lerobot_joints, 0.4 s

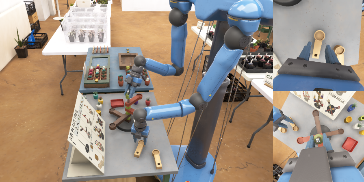R joints 2 -13 131 10 -92 -19, 430 -188 235, 44 16 -89, 35 -94 0, 30. L joints -18 14 73 9 -93 61, 474 53 68, -12 -12 -98, -69 73 0, 48. Torso joints 774. Base. Camera 960 831 989, -42 -73 -53, -87 49 2
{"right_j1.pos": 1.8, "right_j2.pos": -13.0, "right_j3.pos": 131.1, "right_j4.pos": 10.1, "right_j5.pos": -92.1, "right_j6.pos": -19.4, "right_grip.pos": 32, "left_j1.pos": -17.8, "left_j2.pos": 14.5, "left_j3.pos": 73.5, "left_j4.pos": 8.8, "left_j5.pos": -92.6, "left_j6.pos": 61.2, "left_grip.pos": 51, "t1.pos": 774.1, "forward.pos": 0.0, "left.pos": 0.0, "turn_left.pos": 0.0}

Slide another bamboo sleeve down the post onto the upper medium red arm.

{"right_j1.pos": 1.8, "right_j2.pos": -15.3, "right_j3.pos": 125.5, "right_j4.pos": 10.1, "right_j5.pos": -84.2, "right_j6.pos": -20.8, "right_grip.pos": 21, "left_j1.pos": -17.8, "left_j2.pos": 14.5, "left_j3.pos": 73.4, "left_j4.pos": 8.8, "left_j5.pos": -92.6, "left_j6.pos": 61.2, "left_grip.pos": 51, "t1.pos": 774.1, "forward.pos": 0.2, "left.pos": 0.2, "turn_left.pos": 0.0}
